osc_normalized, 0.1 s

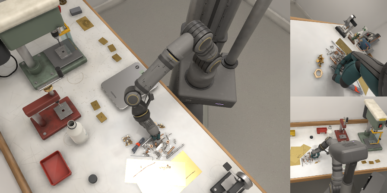R 420 -201 2, 8 8 -99, 73 67 11, 0, tips 15 32 89, 17 42 89, 6 37 54. Camera 746 -218 953, -47 -4 -88, -12 99 2

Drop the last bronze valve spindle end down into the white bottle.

[0.001, 0.000, 0.031, 0.000, 0.000, 0.000, 0.99, 0.000, -0.006, 0.006, 0.001, 0.013, 0.007, 0.000, 0.000, 0.012]
